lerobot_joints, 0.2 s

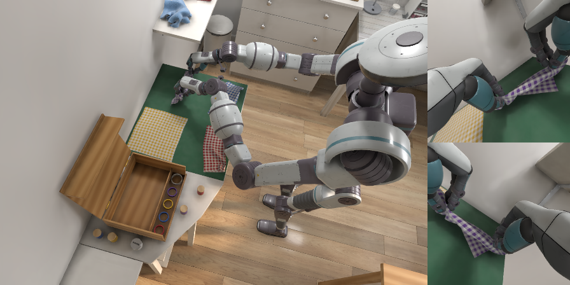R joints 33 41 -19 95 31 -41 15, 786 -360 71, 34 5 -94, 93 12 35, 0, tips 22 48 154, 30 65 155, 6 61 155. L joints 53 2 -55 83 -14 -65 55, 782 -198 71, 34 -4 -94, -93 11 -35, 0, tips 21 -46 153, 31 -65 155, 5 -68 154. Torso joints 521. Base. Camera 440 741 1328, 7 -49 -87, -95 -29 9
{"right_j1.pos": 33.2, "right_j2.pos": 41.0, "right_j3.pos": -18.5, "right_j4.pos": 95.3, "right_j5.pos": 31.4, "right_j6.pos": -41.4, "right_j7.pos": 15.1, "right_grip.pos": 0, "right_thumb_x.pos": 21.6, "right_thumb_y.pos": 48.2, "right_thumb_z.pos": 153.7, "right_index_x.pos": 29.8, "right_index_y.pos": 64.9, "right_index_z.pos": 154.8, "right_middle_x.pos": 6.0, "right_middle_y.pos": 61.3, "right_middle_z.pos": 155.1, "left_j1.pos": 53.0, "left_j2.pos": 1.6, "left_j3.pos": -55.0, "left_j4.pos": 82.7, "left_j5.pos": -14.1, "left_j6.pos": -65.2, "left_j7.pos": 54.8, "left_grip.pos": 0, "left_thumb_x.pos": 20.5, "left_thumb_y.pos": -45.9, "left_thumb_z.pos": 153.5, "left_index_x.pos": 30.6, "left_index_y.pos": -64.5, "left_index_z.pos": 155.4, "left_middle_x.pos": 5.3, "left_middle_y.pos": -67.8, "left_middle_z.pos": 154.2, "t1.pos": 521.4, "forward.pos": 0.0, "left.pos": 0.0, "turn_left.pos": 0.0}

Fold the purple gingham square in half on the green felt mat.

{"right_j1.pos": 34.1, "right_j2.pos": 41.5, "right_j3.pos": -19.5, "right_j4.pos": 95.3, "right_j5.pos": 32.5, "right_j6.pos": -44.7, "right_j7.pos": 15.1, "right_grip.pos": 0, "right_thumb_x.pos": 22.5, "right_thumb_y.pos": 59.4, "right_thumb_z.pos": 150.2, "right_index_x.pos": 29.4, "right_index_y.pos": 58.2, "right_index_z.pos": 152.3, "right_middle_x.pos": 6.3, "right_middle_y.pos": 57.6, "right_middle_z.pos": 153.2, "left_j1.pos": 53.1, "left_j2.pos": 1.3, "left_j3.pos": -54.2, "left_j4.pos": 82.6, "left_j5.pos": -10.9, "left_j6.pos": -67.1, "left_j7.pos": 52.9, "left_grip.pos": 0, "left_thumb_x.pos": 22.5, "left_thumb_y.pos": -55.7, "left_thumb_z.pos": 150.6, "left_index_x.pos": 29.3, "left_index_y.pos": -57.8, "left_index_z.pos": 153.0, "left_middle_x.pos": 5.7, "left_middle_y.pos": -65.7, "left_middle_z.pos": 153.3, "t1.pos": 521.4, "forward.pos": -0.1, "left.pos": 0.1, "turn_left.pos": 0.0}
